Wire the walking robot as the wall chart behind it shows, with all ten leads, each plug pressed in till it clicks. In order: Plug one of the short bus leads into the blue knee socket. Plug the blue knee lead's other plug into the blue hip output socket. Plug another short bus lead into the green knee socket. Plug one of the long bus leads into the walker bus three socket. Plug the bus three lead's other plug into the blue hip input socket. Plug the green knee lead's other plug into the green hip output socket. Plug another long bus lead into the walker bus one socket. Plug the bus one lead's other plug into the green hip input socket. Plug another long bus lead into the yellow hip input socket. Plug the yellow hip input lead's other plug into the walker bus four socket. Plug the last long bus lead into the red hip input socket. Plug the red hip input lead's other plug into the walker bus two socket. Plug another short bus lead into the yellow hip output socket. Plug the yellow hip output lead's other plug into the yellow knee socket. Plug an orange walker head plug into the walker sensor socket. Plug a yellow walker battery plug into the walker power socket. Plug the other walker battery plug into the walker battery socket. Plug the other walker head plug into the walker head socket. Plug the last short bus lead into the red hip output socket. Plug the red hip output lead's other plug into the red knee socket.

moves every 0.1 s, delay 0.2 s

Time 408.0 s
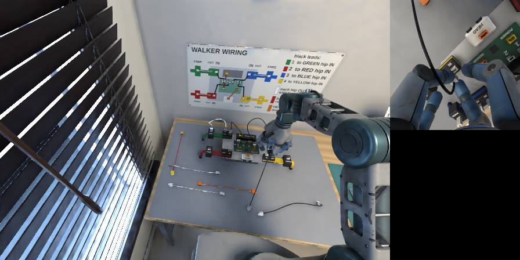C549 R582671368500600500515500599002t500487657i528500660m500508656r455500660e584574303

R500508500e501504502
R500507500e500504502
R500506500e500503502
R500506500e499500502
R500507500e500501502
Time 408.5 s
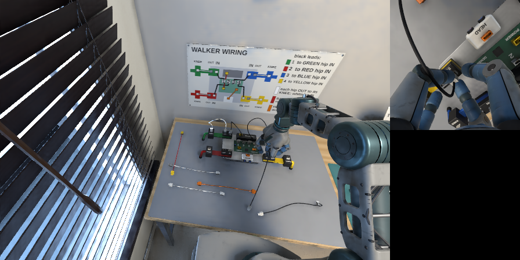C549 R582675369500600501515499599002t500487657i528500660m500508656r455500660e584577304

R500508500
R500507500
R500507500
hold
hold
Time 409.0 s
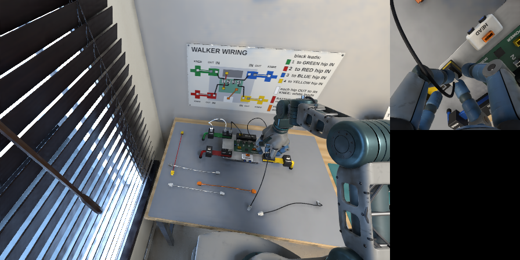C549 R582676369500600501515499599002t500486657i528500660m500508656r455500660e584577305

R500502500
R500501500
R500501500
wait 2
Rt500491499m500506500r499500500
Rt500492498
Rt500492498m500506500
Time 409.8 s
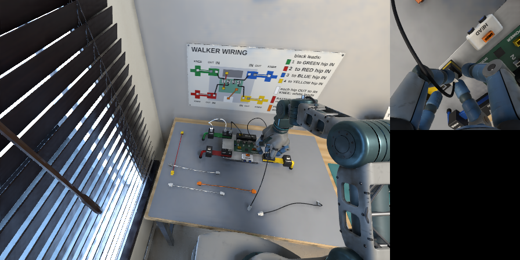C549 R582676368500600501515499599004t500485656i528500660m500508656r455500660e584577304

Rt500492500m500506500r499500500
Rt500496502i501500499m500507500r499500499
Rt500499502i502500498m500506501
Rt500501502i502500498r499500498
Ri502500499
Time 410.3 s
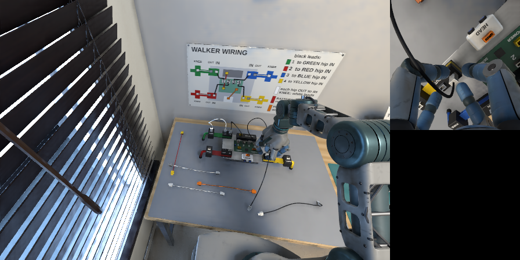C549 R582676368500600500515500599024t500475657i529500658m500518656r454500659e584577304

Rm500501501
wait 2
R500491500
R500481500
R500471500
R500466500
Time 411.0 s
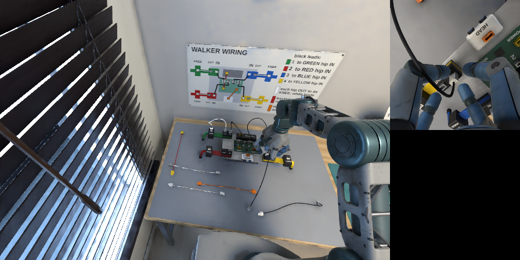C549 R582674368500600501515499599025t500476657i530500658m500520657r453500657e584575303

R500463500
R500464500
R500470500
R500477500
R500487500
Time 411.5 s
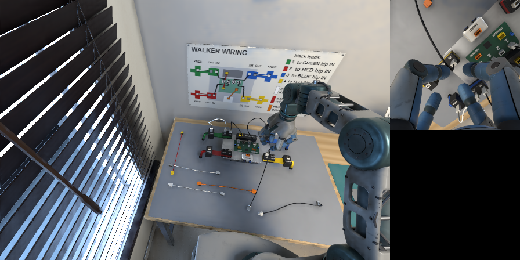C549 R582656368500600501515499599025t500476657i530500658m500520658r453500657e584569299

hold
hold
hold
R496501495500493500500
R491501489499485500500e498500491
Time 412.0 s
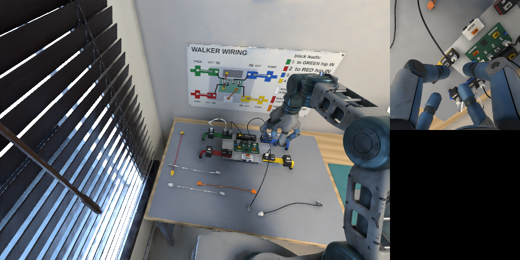C549 R582651368500600501515499599025t500476657i530500658m500520658r453500657e584568298

R486501483499478500500
R482501478500472500500
R480502476500468501500
R480502475500467501500
R480502475500468500500
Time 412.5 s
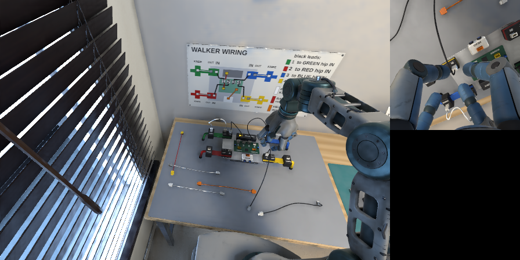C549 R575652359500600500472500596025t500476657i530500658m500520658r453500657e582565290

R480502475499468500500
R480501475499467500500
R480502475500467500500
R480502475500467500500
R480502475499467500500e495496483
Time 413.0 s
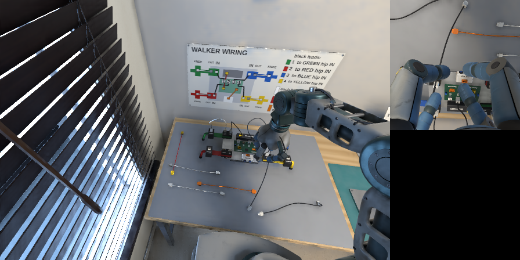C549 R565653347500600500426500567025t500476657i530500658m500520658r453500657e579560280

R480502475499467500500e495497483
R479502474500468500500
R479501475500468500500
R480502476499467500500
R480502476499468500500
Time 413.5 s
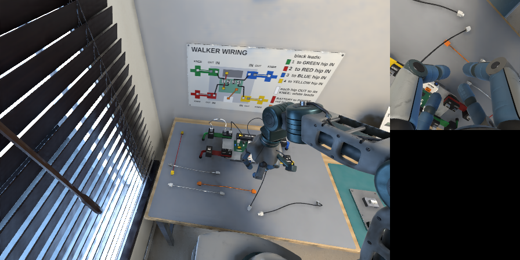C549 R554654333500600501401500513025t500476657i530500658m500520658r453500657e576557271

R481502477500470500500
R485501481500475500500
R489501486499482500500e503495498
R494501493499490500500
R498500498
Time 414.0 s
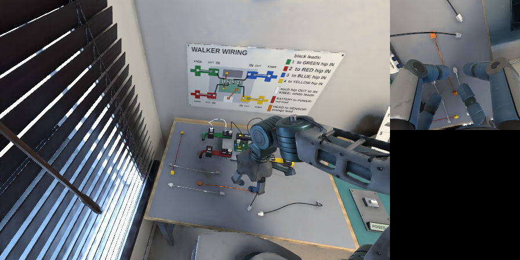C549 R544655321500600500409500458025t500476657i530500658m500520658r453500657e576555267

hold
hold
Rt500487500i494500500m500506500r509500501
Rt500484502r506500502
Rt500474505m500507500r506500502
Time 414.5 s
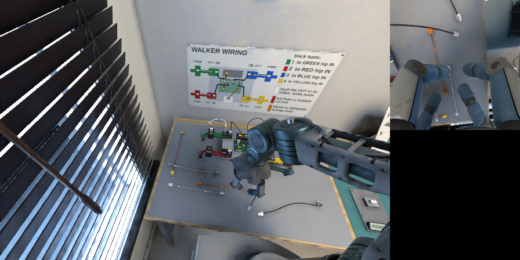C549 R543655321500600500411500455028t500473658i529500658m500521658r454500658e577555267

Rt500474504m500505500r507500501
Rt500473501r509500500
Rt500473498r510500499
Rt500478498r510500499
Rt500484498r509500498
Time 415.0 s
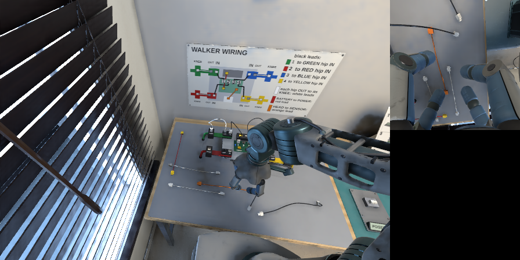C549 R543655321500600500411500455072t500437662i524500658m500528658r465500659e577555267

Rt500488499
Rt500489498
Rt500490498
Rr501500500
R501501500
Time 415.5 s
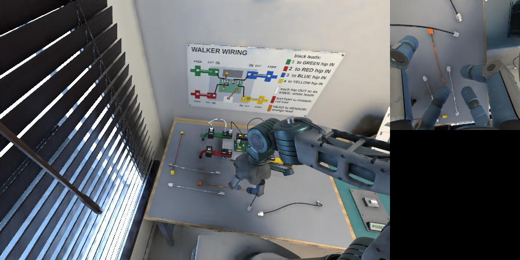C549 R543655321500600500411500455098t500411659i524500658m500528658r475500657e577555267

R507508496500498501500
R515516492500495501500
R523524488500493500500
R526531486500491500500
R522534487500492500500
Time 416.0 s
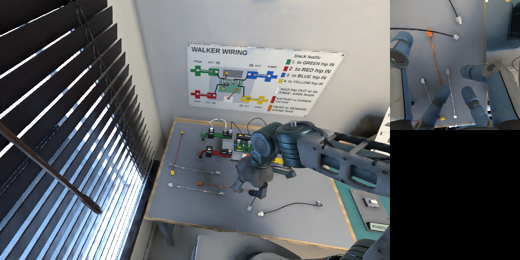C549 R548660318499600500413499451103t500407658i524500658m500528658r476500657e578555266

R516534491501495500500
R508534495
R504535498500499500500
R501535500
R500534500e488515523
